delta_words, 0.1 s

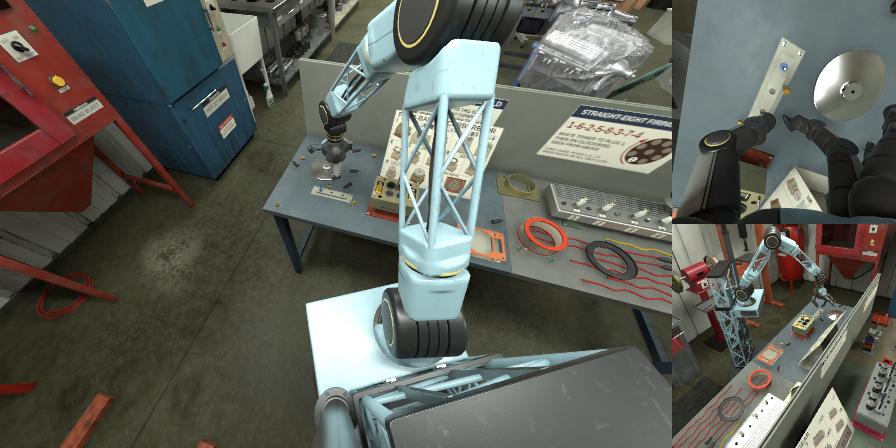R -5 675 705, -1 100 5, -12 -5 99, 21, tips 0 -23 176, 30 124 157, 0 20 178, -30 125 157. Base. Camera 1613, 0 83 55, 100 0 0

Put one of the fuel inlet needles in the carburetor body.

R left 20 down 6 away 2 ccw 5 open 1t500500500i500500500m500501500r500500501 B500500500
